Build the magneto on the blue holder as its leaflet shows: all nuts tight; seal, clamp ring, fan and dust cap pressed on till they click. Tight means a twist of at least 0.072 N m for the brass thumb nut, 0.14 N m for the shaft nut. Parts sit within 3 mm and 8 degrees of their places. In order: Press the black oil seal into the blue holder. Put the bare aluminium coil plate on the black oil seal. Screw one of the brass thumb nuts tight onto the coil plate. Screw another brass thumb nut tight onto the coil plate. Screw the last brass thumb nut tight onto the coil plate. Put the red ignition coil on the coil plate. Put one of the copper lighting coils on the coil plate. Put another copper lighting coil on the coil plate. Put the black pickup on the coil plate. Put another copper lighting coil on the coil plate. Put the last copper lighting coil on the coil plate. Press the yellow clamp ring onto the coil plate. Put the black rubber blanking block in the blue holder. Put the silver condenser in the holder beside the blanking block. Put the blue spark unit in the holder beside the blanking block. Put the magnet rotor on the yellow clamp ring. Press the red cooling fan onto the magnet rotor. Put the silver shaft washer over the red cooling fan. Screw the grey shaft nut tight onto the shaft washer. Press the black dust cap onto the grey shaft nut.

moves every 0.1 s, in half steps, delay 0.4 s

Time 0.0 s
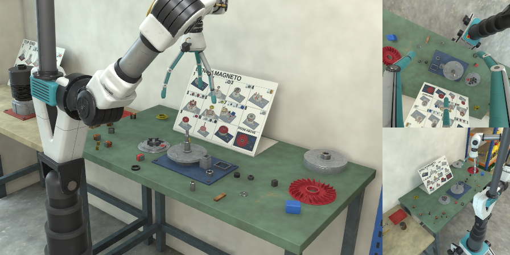C522 R505615615500600500430500572175t500404700i583548700m417548700e495535526

R496498500
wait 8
R494498502
R484498505t500506500i495497500m505497500e512510499
R471498508t500512500i490494500m510494500e518514501
R473498508t500512500i490494500m510494500e518514501
Rt500511500i491495500m509495500e512510499
Rt500511500i490495500m510495500
Rt500511500i490495500m510495500
Rt500511500i491495500m509495500
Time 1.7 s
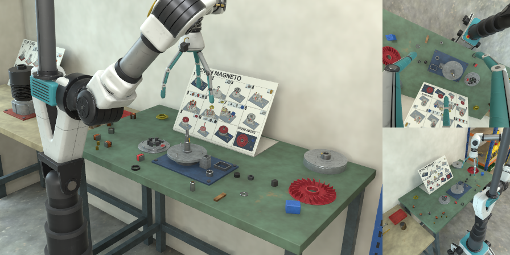C522 R503615615500600500430500572166t500410700i578545700m422545700e496536527

Rt500511500i491494500m509494500
Rt500511500i491494500m509494500
R496496500t500511500i490494500m510494500
R494494500t500511500i490494500m510494500
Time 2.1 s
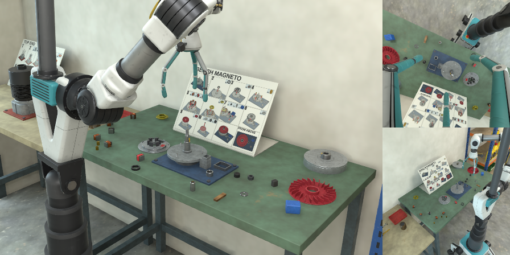C522 R501615616500600500430500572137t500426700i565538700m435538700e497536527

Rt500511500i490494500m510494500
Rt500511500i490494500m510494500
Rt500512500i490494500m510494500
Rt500512500i490494500m510494500
